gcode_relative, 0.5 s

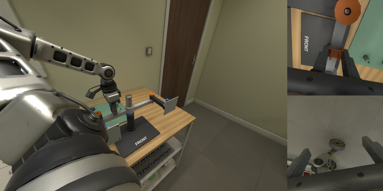R 100 -499 788, 0 0 -100, -87 -50 0, 110. L 190 483 978, 1 0 -100, 0 100 0, 28. Base. Head 55 30. Camera 92 74 1296, 50 71 -50, 82 -57 0

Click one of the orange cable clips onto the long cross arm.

T2 G91 G1 X0.0 Y-0.2 Z-12.2 A0.0 B0.0 C0.0 S0.0
